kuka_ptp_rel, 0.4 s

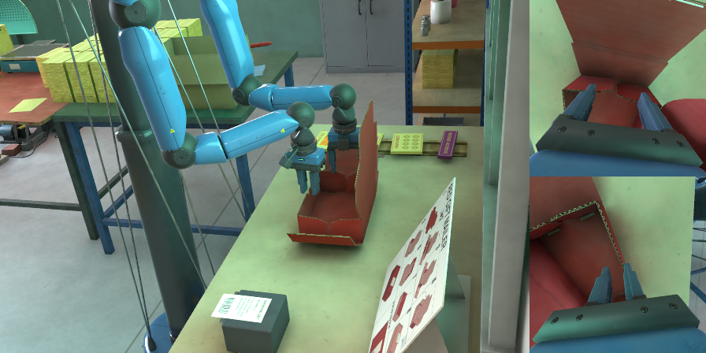R joints -31 -1 102 3 -99 -49, 376 -20 101, 0 6 -100, -99 15 1, 24. L joints -12 4 94 0 -98 -76, 450 134 87, 0 0 -100, 100 4 0, 75. Torso joints 799. Base. Camera 819 -1398 925, -34 82 -47, 94 32 -12

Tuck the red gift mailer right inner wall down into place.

R: PTP_REL {A1 21.24, A2 -2.52, A3 7.22, A4 7.64, A5 -3.28, A6 4.41}
R: GRIP(20.1)
L: PTP_REL {A1 0.04, A2 -0.05, A3 0.07, A4 0.02, A5 0.00, A6 -0.04}
L: GRIP(76.0)
